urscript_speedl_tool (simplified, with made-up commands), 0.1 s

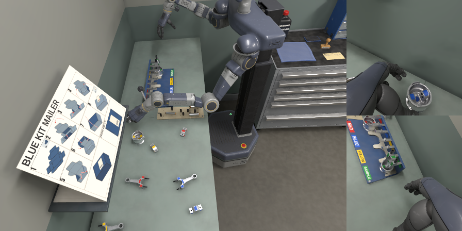R -113 832 1476, 22 97 14, -81 26 -53, 96, tips 15 -12 123, 21 106 124, 4 106 125, -13 107 122, -28 104 102. L -352 998 856, -48 74 47, 70 0 71, 78, tips 15 0 125, 24 -94 125, 6 -93 126, -10 -40 66, -21 -39 59. Base. Camera 1074, -7 77 64, 100 9 0

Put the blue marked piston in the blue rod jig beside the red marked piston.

right: speedl(in_tool([0.000, 0.000, 0.000, 0.00, 0.00, 0.00]), a=5)
right: rq_move(0)
right: set_thumb([0.000, 0.000, 0.000])
right: set_index([0.000, 0.000, 0.000])
right: set_middle([0.000, 0.000, 0.000])
right: set_ring([0.000, 0.000, 0.000])
right: set_little([0.000, 0.000, 0.000])
left: speedl(in_tool([0.004, 0.004, 0.093, -0.06, 0.08, 0.07]), a=5)
left: rq_move(45)
left: set_thumb([0.000, 0.000, 0.000])
left: set_index([0.000, 0.000, 0.000])
left: set_middle([0.000, 0.000, 0.000])
left: set_ring([0.000, 0.000, 0.000])
left: set_little([0.000, 0.000, 0.000])
set_base([0.000, 0.000, 0.00])
